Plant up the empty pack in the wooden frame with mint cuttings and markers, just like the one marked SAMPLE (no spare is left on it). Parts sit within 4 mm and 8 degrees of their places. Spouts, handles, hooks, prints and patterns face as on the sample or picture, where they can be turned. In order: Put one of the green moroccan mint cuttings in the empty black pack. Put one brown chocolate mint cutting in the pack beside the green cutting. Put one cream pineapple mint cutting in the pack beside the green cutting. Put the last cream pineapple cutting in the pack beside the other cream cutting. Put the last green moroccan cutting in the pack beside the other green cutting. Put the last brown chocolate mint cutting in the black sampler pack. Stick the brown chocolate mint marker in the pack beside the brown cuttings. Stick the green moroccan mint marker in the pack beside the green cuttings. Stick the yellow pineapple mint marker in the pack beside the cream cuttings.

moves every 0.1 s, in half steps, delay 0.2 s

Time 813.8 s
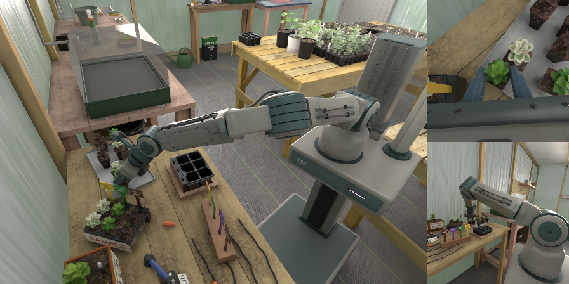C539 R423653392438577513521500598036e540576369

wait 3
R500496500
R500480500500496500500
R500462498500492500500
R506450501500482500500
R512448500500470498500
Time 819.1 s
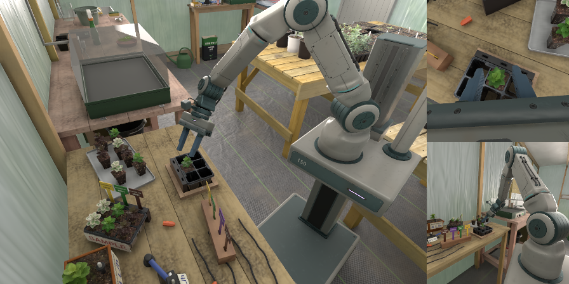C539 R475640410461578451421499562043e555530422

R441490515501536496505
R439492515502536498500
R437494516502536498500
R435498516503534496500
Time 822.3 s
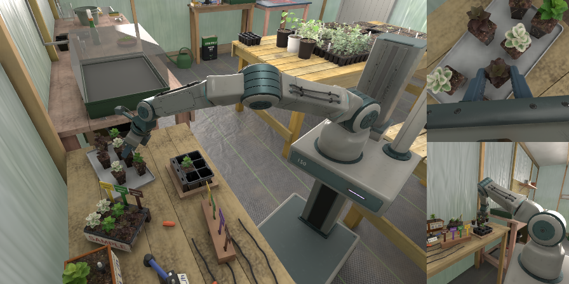C539 R420652424446584508515500599037e529571394

hold
R500488500500498500500
R500470500500494500500
R500452498500486500500
R503442496500474500500
R505436495500468500500
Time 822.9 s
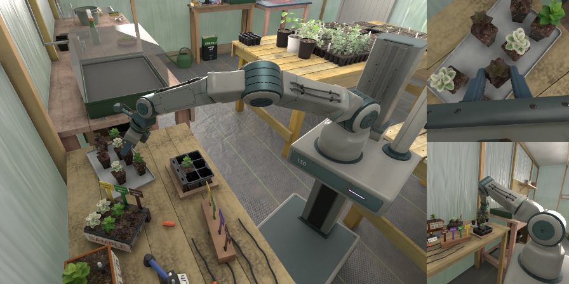C539 R420648424446584507512500599036e530570395

R511436496500464500500
R515442492500464500500
R521446495498464500500
R527452494498462500500
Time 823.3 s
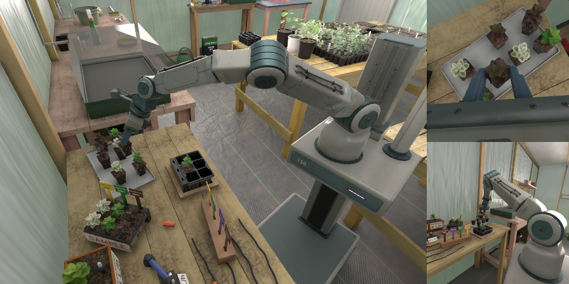C539 R421635423446584494488499599036e533560401

R533456495500462500500
R539462494500464500500e521464524
R543468495500464500500
R549474496500464500500
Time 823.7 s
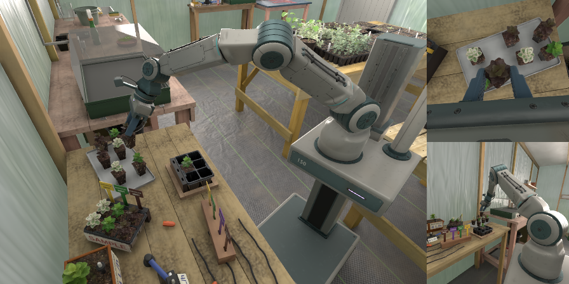C539 R428625422449584480462499592036e537551409

R557480497500464500500
R563486496500464500500
R570492495500462500500
R574498495500462498500
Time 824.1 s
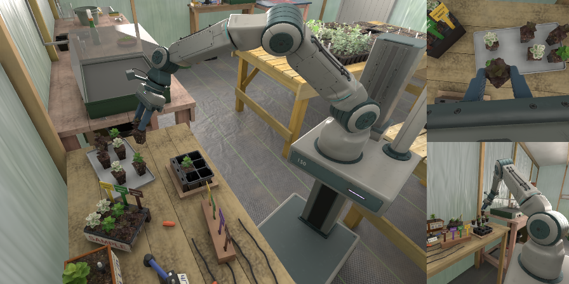C539 R437621421455584469442499581036e542543414

R575500498500464498500
R573504497498464498500
R573510497498464500500
R569518497500464500500
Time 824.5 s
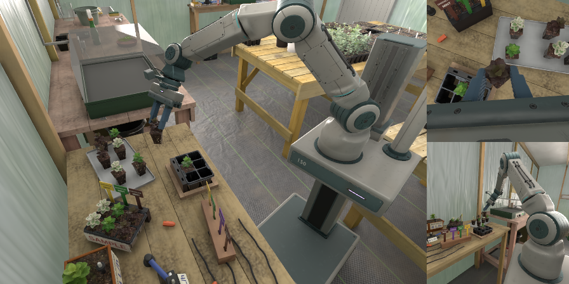C539 R454620420466584458420498560036e549536418

R567524496500464500500
R555542497500464498500
R534564501500468498500
R516572501500476498500
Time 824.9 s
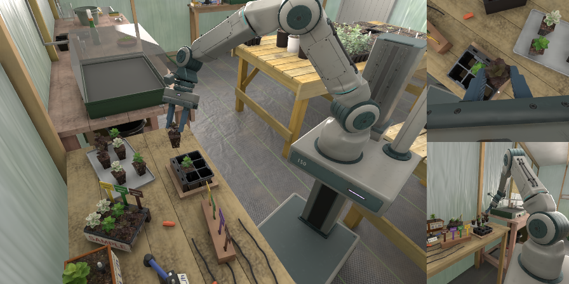C539 R469624420479584450407498537036e553532421

R506558499500484500500
R504534499500490500500
R502514500
hold
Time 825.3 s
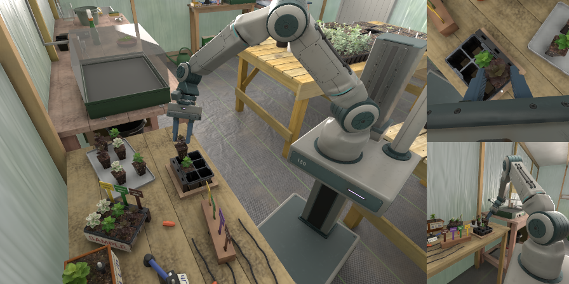C539 R472638420488584448402499521036e547537424

hold
R500500500
R500512500500502500500
R500532500500506500500
R500548500500508500500
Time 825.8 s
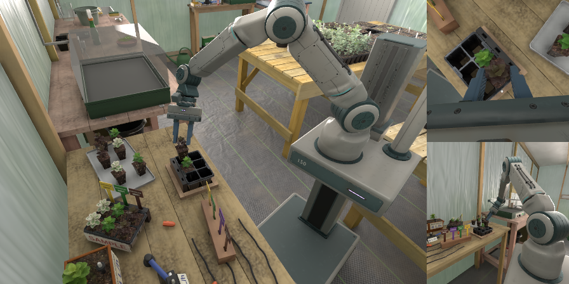C539 R472639420488584448402499520036e546538424

R498556500500506502500
R500550500
R500538500
R500520500
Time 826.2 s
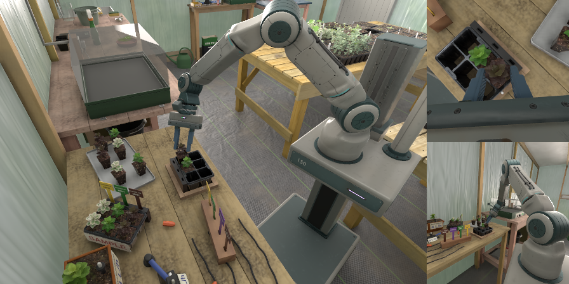C539 R472648420486584448403499525036e543542425

R500508500
hold
hold
R500500500500500500507
